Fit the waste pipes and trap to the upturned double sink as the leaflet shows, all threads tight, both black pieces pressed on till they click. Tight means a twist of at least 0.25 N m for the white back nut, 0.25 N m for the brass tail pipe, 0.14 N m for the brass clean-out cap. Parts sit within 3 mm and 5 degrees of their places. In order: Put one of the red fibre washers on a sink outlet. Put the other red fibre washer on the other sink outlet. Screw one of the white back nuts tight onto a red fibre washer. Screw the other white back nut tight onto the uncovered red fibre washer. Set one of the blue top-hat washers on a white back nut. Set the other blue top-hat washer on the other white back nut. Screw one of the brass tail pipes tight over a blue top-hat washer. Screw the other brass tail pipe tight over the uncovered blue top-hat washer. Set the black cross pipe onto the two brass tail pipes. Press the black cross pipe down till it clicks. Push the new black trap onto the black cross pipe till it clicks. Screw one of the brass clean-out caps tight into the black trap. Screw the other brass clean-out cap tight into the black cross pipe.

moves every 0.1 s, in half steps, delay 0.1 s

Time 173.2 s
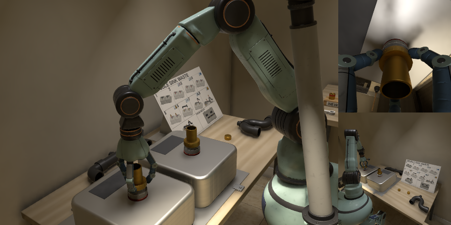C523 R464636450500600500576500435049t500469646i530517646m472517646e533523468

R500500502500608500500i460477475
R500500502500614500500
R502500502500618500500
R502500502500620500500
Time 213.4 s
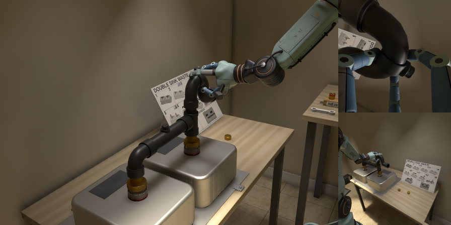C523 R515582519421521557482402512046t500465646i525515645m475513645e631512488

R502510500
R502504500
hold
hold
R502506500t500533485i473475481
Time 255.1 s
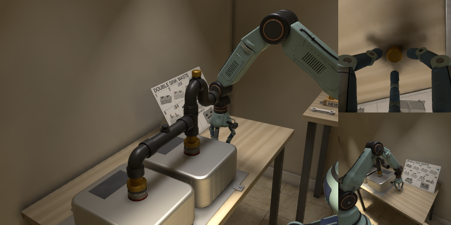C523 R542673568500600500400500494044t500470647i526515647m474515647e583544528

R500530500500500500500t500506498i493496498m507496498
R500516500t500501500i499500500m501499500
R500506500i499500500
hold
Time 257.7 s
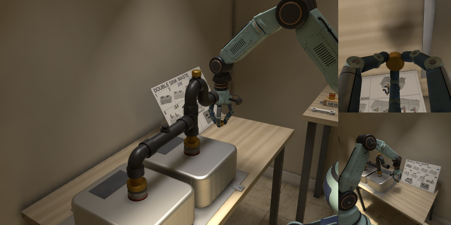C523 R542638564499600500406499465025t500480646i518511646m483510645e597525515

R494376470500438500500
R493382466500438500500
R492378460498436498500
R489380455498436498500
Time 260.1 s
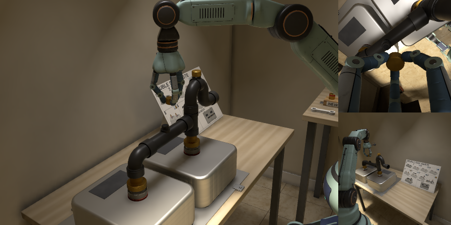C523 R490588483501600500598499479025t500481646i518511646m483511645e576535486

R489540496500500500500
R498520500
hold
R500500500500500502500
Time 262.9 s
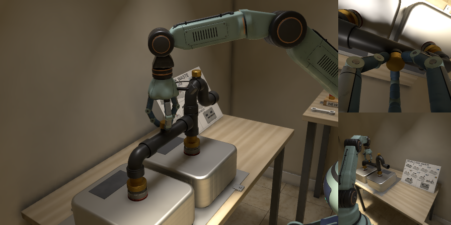C523 R487605481499600500415500447024t500481646i519511646m483511645e574537485

R502504502498618500500
R502504502498618500500
R502504500500618498500
R500504500500618498500
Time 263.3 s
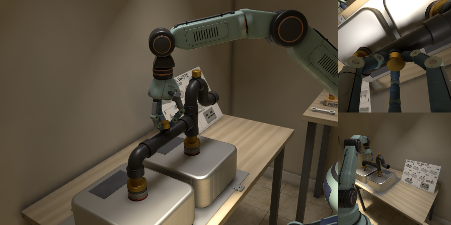C523 R487605481500600500405500533024t500481646i519511646m483511645e574537485

R502504500498616500500
R502504500498620500500
R500504500500618498500
R500504500500618498500t501517492m520486488
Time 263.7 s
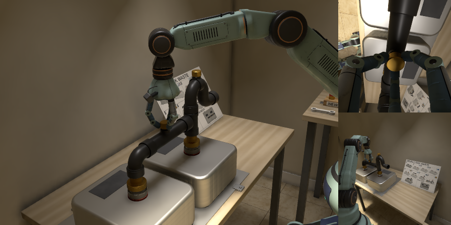C523 R487605480500600500465500594024t500481646i519511646m483511645e573538485

R500504500500618500500
R500502500500620500500
R500500500500620500500
R500500500500618500500
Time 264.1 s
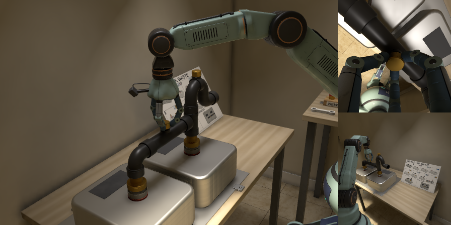C523 R487605480500600500542500591024t500480646i519511646m483510645e573538485

R500500500500610500500
R500498502500588500500
R500498502500564498500t501514494i481490490m516490492
R500500500500536500500t500505498i494496497m506497497
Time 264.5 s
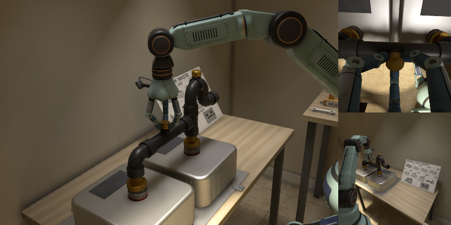C523 R486605480500600500594500534025t500480646i518511646m482510645e573538485

Rt500499500i501500500m500501500
R500498500500498500500t500497500i503501500m498501500
R500500500500488498500t500495500i504502500m496502500
R500500500500462500500t500493500i506503500m494504500
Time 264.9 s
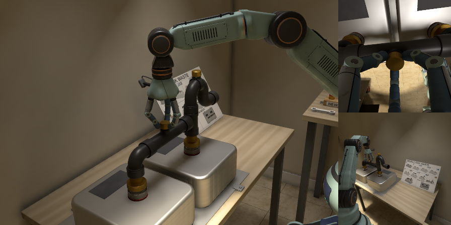C523 R486605480500600500594500533031t500477646i521512646m480511646e573538485

R502498500500432500500i504503500
R502498500500408500500m497502501
R500500500500394500500
R500500500500386500500
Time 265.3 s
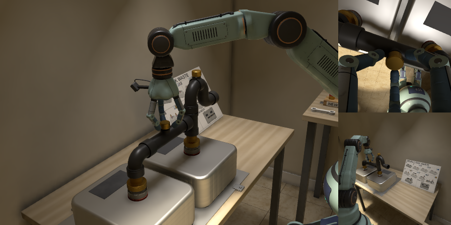C523 R487604480500600500556500583042t500471647i525515646m475514646e573538485

R502500500500384500500
R502500500500384502500
R502500502500386502500
R502500502500386500500
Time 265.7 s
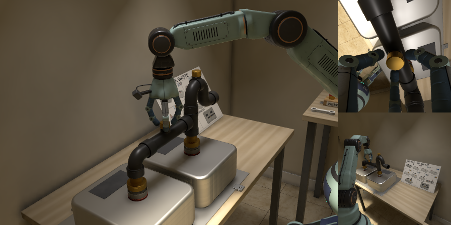C523 R487604480500600500483500599042t500471647i525515646m475514647e574537485

R500500502500386500500
R500500502500384500500
R500500502502386500500
R500500502502386500500
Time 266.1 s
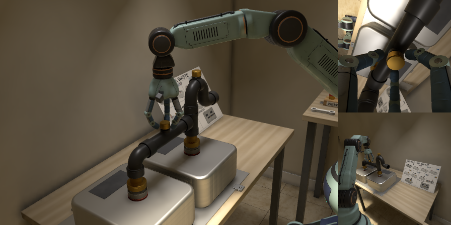C523 R487604481500600500408500540042t500471647i525515646m475514647e574537485

R500500500500388500500
R498500500500386500500
R498500502500384500500
R498500500500384500500
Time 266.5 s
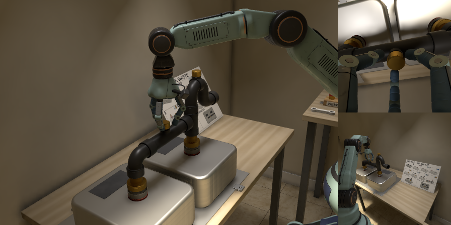C523 R487604481500600500406500467042t500471647i525515646m475514647e574537485

R498500500500386500500
R498500500502388500500
R498500500502390500500t500505500i497498500m504497500
R500500500500402500500
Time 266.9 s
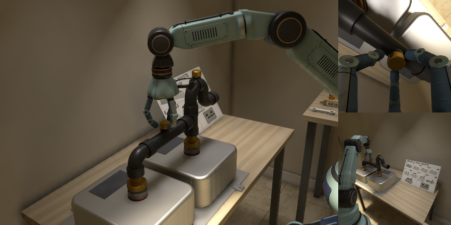C523 R486604481500600500474500403040t500472647i525515646m476514647e573538485

R500500500500418500500t500505500i497498500m504497500
R500500500500444500500t500505500i497498500m505498500
R498500498500468500500t500505500i497498500m505498500
R500500500500486500500t500505500i497498500m501500500
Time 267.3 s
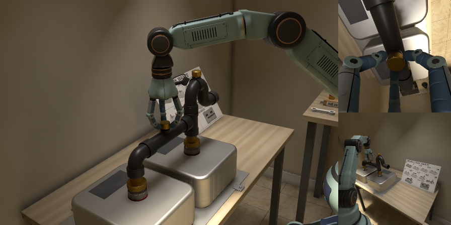C523 R486604481500600500518500402030t500479647i521513646m480511647e573538485

R500500500t500505500i501500500
Rt500504498i495497498m507497497
Rt500510495i486492494m517491492
R500500498500506500500t500513493i482489491m520489489
R502500500500528500500m519490490
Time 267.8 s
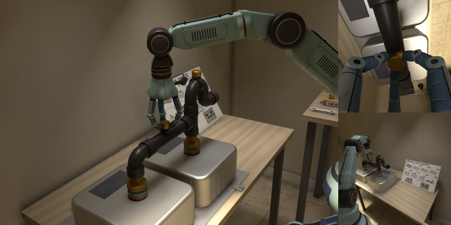C523 R486604481500600500520500402026t500481646i520512646m481510646e573538485

R502500500500556500500i483491492m518492491
R502500500500586500500t500513494i482491491m519491491
R502500500500608500500t500512494m518491491
R502500500500616500500t500514493i480491490m520490489
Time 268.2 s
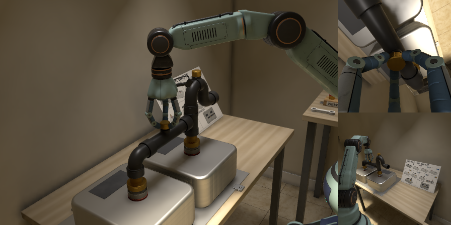C523 R486605481500600500480500402025t500481646i520511646m482510646e573538485

R502500500500618500500t500515492i478489488m522489488
R502500500500620500500t500517491i476488486m524488486
R502500500500618500500i475488486
R500500498498618500500
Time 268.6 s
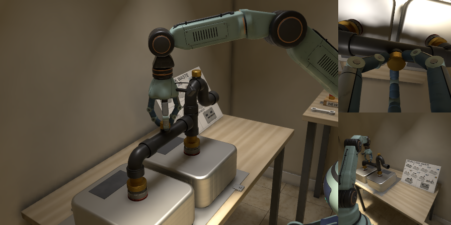C523 R487605481500600500407500464025t500482646i521511646m483510646e574537485

R500500498498616500500i475489486
R500500500500620500500
R500500500500620500500
R498500500500616500500
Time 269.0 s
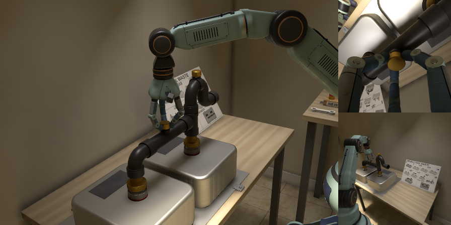C523 R487605481500600500413500550024t500482646i521511646m483509646e574537485

R498500502500618500500
R498500502498618500500
R498500502498620500500
R500500502500618500500
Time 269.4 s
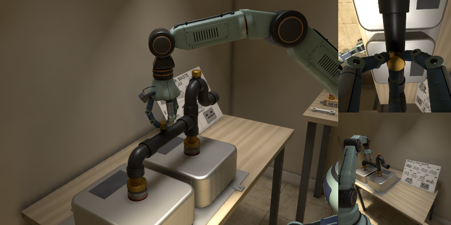C523 R487605480500600500474500596025t500481646i520511646m482509646e574537485

R500500502500620500500
R499500504500618500500
R499500504500612498500
R499500504500592498500i475490487m524490487
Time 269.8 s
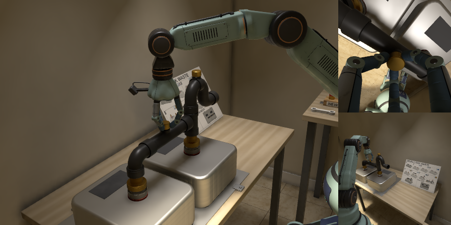C523 R487605480500600500559500581025t500481646i520510646m482509646e574537485

R499500504500564500500t500514494i481492491m518492491
R501498504500534500500t500505498i493497497m507497497
R502500502500514500500t500499500i501500500m499500500
R502500502500500500500t500497500i503502500m498502500
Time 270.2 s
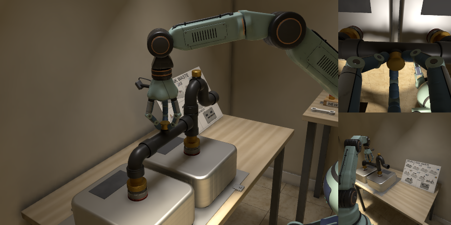C523 R486605480500600500591500541026t500480646i520510646m481509646e573538485

R502500502500488500500t500495500i504503500m496502500
R502500502500460500500t500492500i506505501m494505500
R502498502500432500500t500492500i503503501m495505500
R502498500500408500500t500496500
